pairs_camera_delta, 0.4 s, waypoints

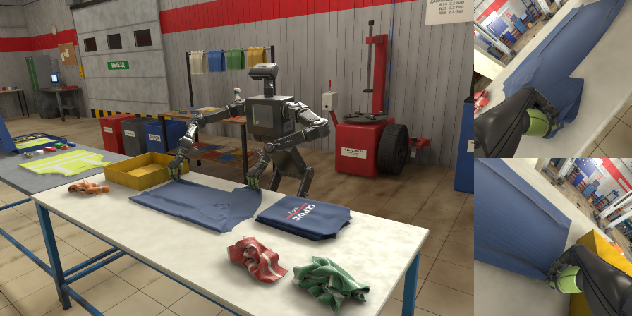R -357 123 2101, 6 96 29, -66 25 -71, 0, tips 15 41 125, 21 53 126, 4 52 126, -13 47 122, -27 49 110. L 90 159 1884, 7 95 30, 83 -22 52, 0, tips 15 -39 125, 22 -52 126, 5 -51 125, -12 -47 122, -27 -49 110. Base. Camera 729, -6 -96 -29

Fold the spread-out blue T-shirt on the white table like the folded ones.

R: position x=+27 y=-16 z=+34 rotation rx=+0.0 ry=-0.5 rz=-0.1 thumb thumb_x=+6 thumb_y=+39 thumb_z=-21 index index_x=-2 index_y=-21 index_z=-10 middle middle_x=+1 middle_y=-11 middle_z=-7 ring ring_x=+0 ring_y=+0 ring_z=+0 little little_x=+0 little_y=+0 little_z=+0 | L: position x=+23 y=-21 z=+28 rotation rx=-0.2 ry=-0.2 rz=-0.2 thumb thumb_x=+5 thumb_y=-38 thumb_z=-20 index index_x=-4 index_y=+23 index_z=-11 middle middle_x=+0 middle_y=+10 middle_z=-6 ring ring_x=+0 ring_y=+0 ring_z=+0 little little_x=+0 little_y=+0 little_z=+0 | base forward=+0 left=+0 turn_left=+0.0
